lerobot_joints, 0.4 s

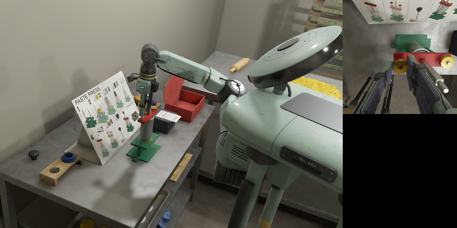R joints 58 108 -70 98 -68 106 26, 693 -49 1018, 0 1 -100, 34 -94 -1, 27. Torso joints 609. Base. Camera -138 836 1654, 54 -70 -46, -74 -66 13
{"j1.pos": 58.5, "j2.pos": 107.9, "j3.pos": -69.9, "j4.pos": 97.8, "j5.pos": -68.3, "j6.pos": 106.3, "j7.pos": 25.8, "grip.pos": 23, "t1.pos": 609.3, "forward.pos": 0.0, "left.pos": 0.0, "turn_left.pos": 0.0}

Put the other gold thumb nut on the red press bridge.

{"j1.pos": 58.7, "j2.pos": 107.3, "j3.pos": -70.3, "j4.pos": 98.5, "j5.pos": -68.7, "j6.pos": 105.8, "j7.pos": 26.0, "grip.pos": 19, "t1.pos": 609.3, "forward.pos": 0.1, "left.pos": -0.1, "turn_left.pos": 0.0}
